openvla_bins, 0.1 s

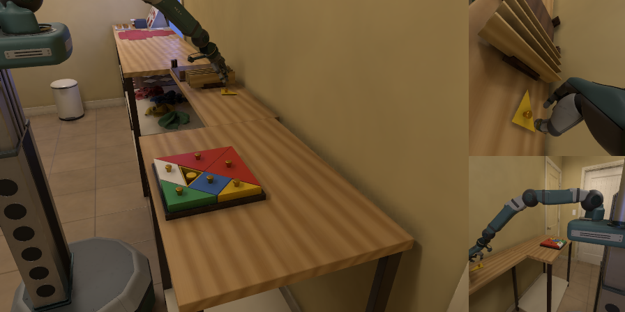R -42 -351 1606, 39 87 30, 27 -42 87, 16, tips 15 25 124, 15 69 125, 6 43 74. Base. Camera 532, -1 -88 -48

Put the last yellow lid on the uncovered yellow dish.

129 136 132 128 128 128 42 128 128 128 128 128 128 128 128 128 128 128 128
